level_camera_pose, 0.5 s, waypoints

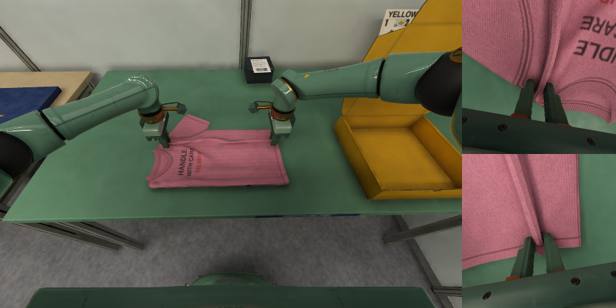R 151 489 412, 0 100 1, -2 -1 100, 16. L -229 489 402, 0 100 1, 4 1 -100, 16. Base. Head 0 54. Camera 503, 0 81 58, 100 0 0
R538622353500600501498499600016 L443622350500600501504501400016 B500500500 E500500

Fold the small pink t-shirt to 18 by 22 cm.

R538623352500600500497500600009 L442623349500600500504500400009 E499500
